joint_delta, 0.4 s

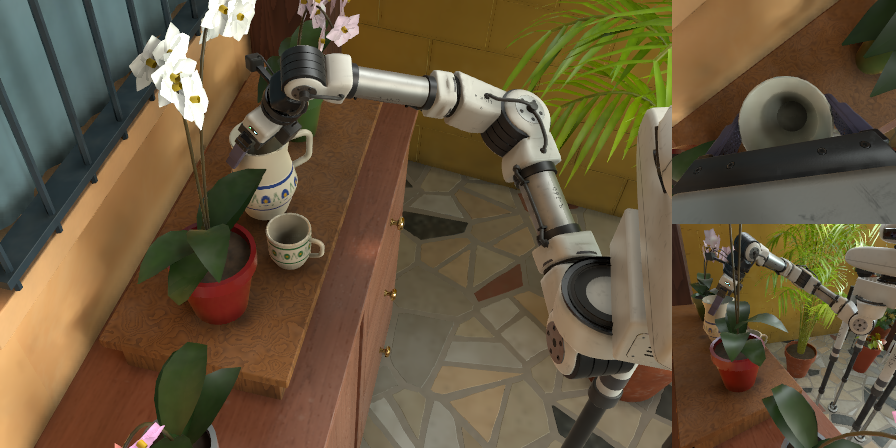R joints 68 110 -73 87 -92 86 45, 823 -232 1178, 47 -19 -86, -39 -92 -1, 103. Torso joints 642. Camera 463 645 1972, 16 -66 -73, -97 -24 0

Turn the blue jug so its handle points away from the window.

R461508489481447572661490
